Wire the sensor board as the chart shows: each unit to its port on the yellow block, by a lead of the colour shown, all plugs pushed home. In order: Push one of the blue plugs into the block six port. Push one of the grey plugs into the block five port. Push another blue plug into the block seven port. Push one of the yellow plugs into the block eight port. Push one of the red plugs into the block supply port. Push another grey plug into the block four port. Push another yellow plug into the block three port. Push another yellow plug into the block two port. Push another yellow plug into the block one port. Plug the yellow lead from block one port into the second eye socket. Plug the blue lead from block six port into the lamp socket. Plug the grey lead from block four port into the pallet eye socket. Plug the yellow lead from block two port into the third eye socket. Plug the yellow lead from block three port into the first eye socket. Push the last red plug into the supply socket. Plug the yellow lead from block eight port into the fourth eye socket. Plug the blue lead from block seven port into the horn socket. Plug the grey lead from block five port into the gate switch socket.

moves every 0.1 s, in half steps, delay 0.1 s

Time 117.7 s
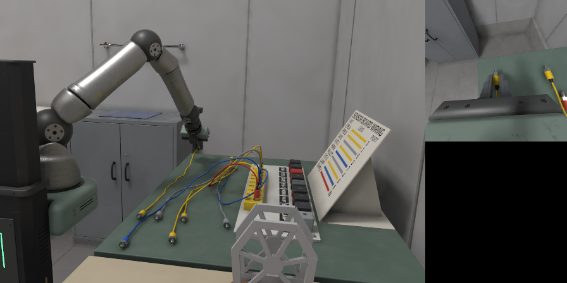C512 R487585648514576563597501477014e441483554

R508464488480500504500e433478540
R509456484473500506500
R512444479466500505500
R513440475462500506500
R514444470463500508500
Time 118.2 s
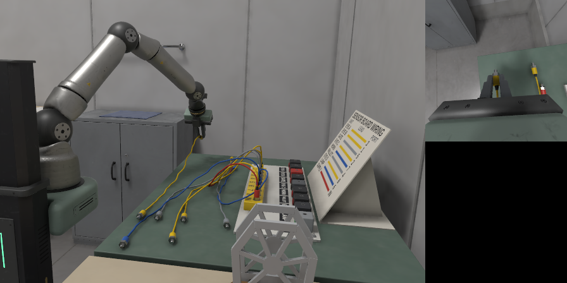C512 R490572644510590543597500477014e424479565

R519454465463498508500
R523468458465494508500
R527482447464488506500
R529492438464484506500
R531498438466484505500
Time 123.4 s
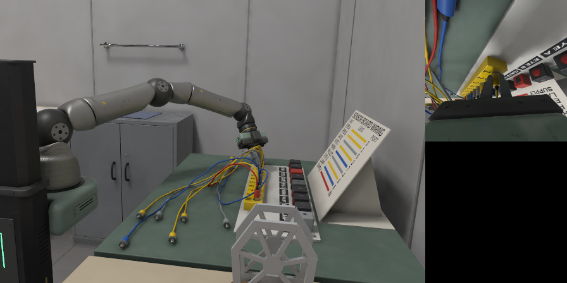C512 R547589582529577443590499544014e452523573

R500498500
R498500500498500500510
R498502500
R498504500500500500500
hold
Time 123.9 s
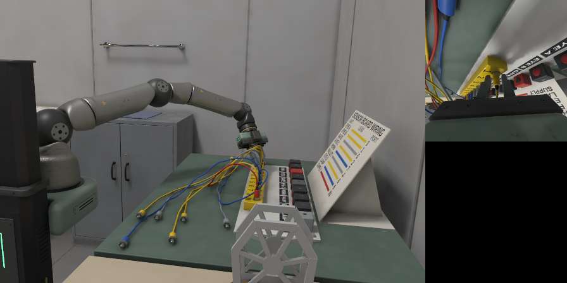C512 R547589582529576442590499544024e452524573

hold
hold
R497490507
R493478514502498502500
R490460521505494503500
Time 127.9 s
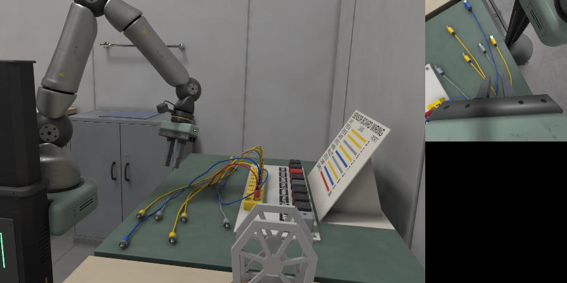C512 R466575508482592466412500547024e416456516

R458532448483466508500
R460534449483468506500
R466534456484470503500
R474532465488474503500
R482524475492482502500
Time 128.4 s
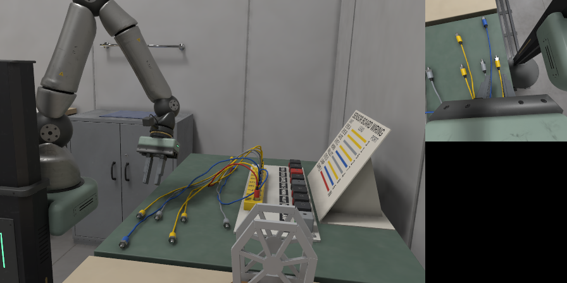C512 R456584495490585449402500519024e417456518

R488514484494490501500
R492506492
R498502498500498500500
hold
hold
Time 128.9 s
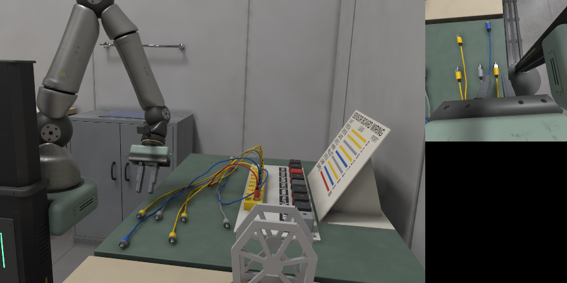C512 R454586493492584447401500514024e418457519

hold
R499504494492500502500
R499512488486500501500e534514513
R501520485478500503500
R498524480472500504500
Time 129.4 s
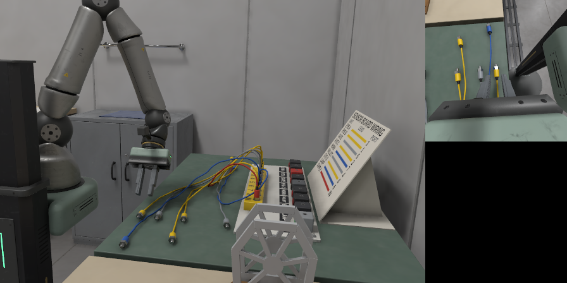C512 R454589491491578438401500515024e425460522

R498526480472498504500
R498526480474500504500
R497526484482500502500
R497526488490500500500
R498520490
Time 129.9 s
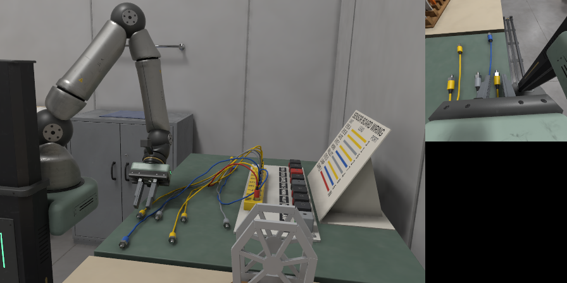C512 R453597486489564424401500514024e439470533

R499514496
R500508498
hold
R500500500
R500500500500500500476
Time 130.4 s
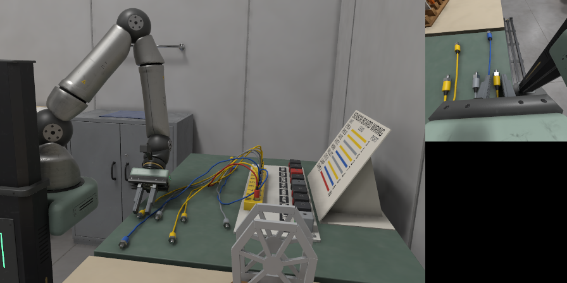C512 R453598486489564424401500514024e441472534

R500500500
hold
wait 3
R500488502
R503476503504502499500
R508458510508506498500
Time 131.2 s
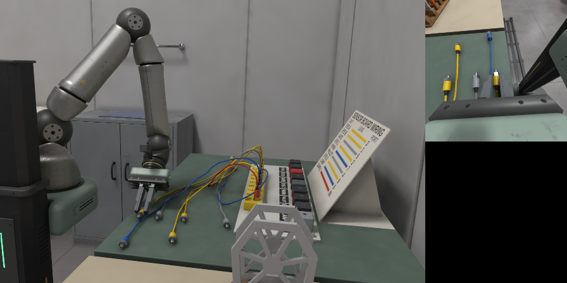C512 R454595486489565425401500515014e438470532

R519444520512512499500
R530432534518516498500
R539424545523518495500
R544422552525520492500
R549424557525522492500
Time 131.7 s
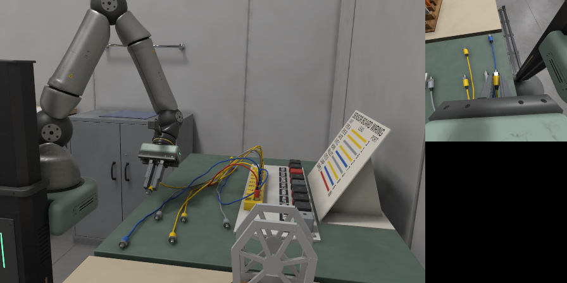C512 R461578495482577438404500528014e421458520

R554430560525522490500
R555438562524522488500
R560452567526522488500
R565466572526522488500
R568480577524522487500
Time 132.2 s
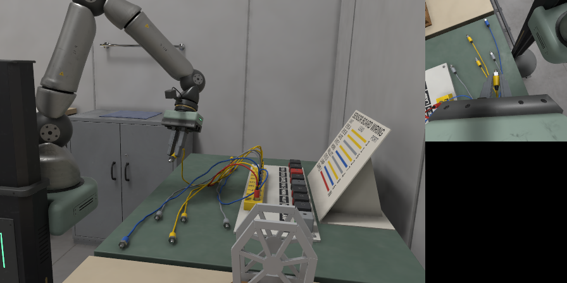C512 R479561514481592465413500549014e417456518

R571490580523522485500
R572494582523522483500
R574494582523522483500
R572494582522522481500
R574496582520522481500e531516510
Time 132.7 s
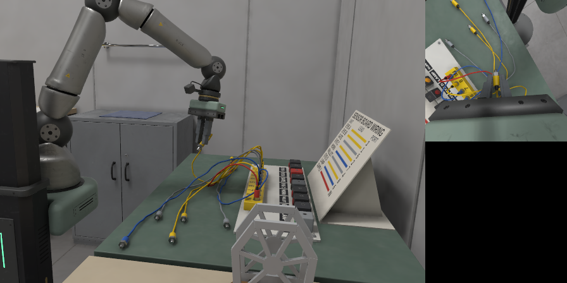C512 R498558537491599489425500567014e426460522

R574496584520522479500
R574496584520522479500
R572494584518522478500
R574496584517522476500
R574496584517522476500
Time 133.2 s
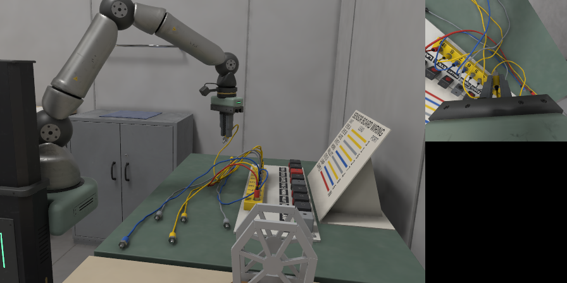C512 R519556561510599506441501581014e434465527

R574496584515522476500
R576496582515522474500
R577500577514522472500
R582506564512522473500
R587518550510522473500
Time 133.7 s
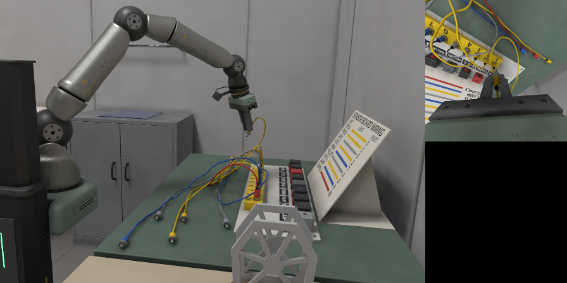C512 R540556582534593515459500591014e441474538

R593530531510522471500
R596540516508522472500
R597548505506522472500
R597552501506520472500
R587554497505516476500
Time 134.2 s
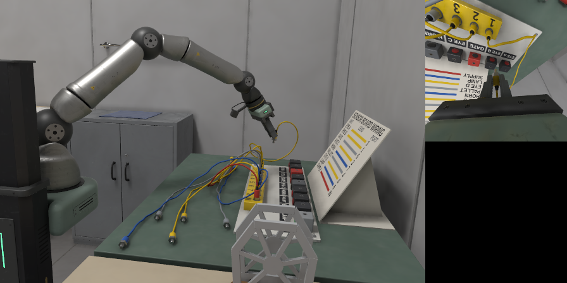C512 R566567587559580512479501598014e451490549

R575556498502512483500
R555550498502508489500
R534542498501504494500
R518526496
R508516498500500498500
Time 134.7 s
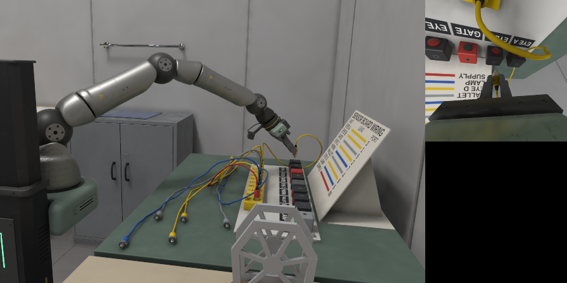C512 R579578586566575509485501599014e459504554

hold
hold
hold
hold
hold
R500510500
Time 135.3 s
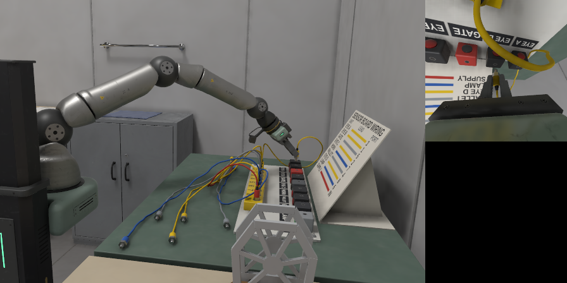C512 R579579586566574509485501599014e460505554

R502518498502500498500
R502520498
R500518498
R498526500500500502500
R498532498499500504500
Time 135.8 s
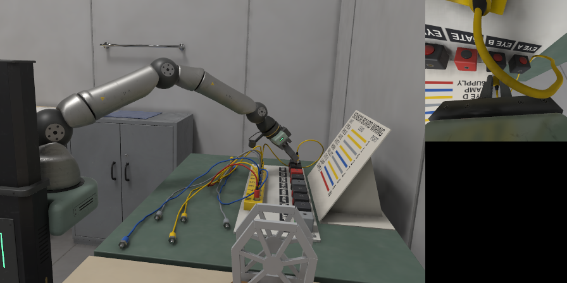C512 R579584586567573510485500599014e460507554

R495536497
R491538498497500507500
R493534497
R493526497
R498512498499500504500
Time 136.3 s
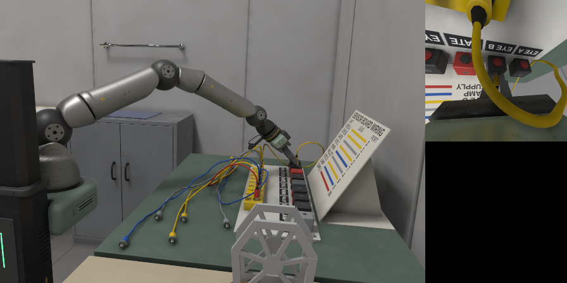C512 R579586586567573510485500599014e461508554

R502498500500500502500
R504494501
hold
hold
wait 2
R502498500
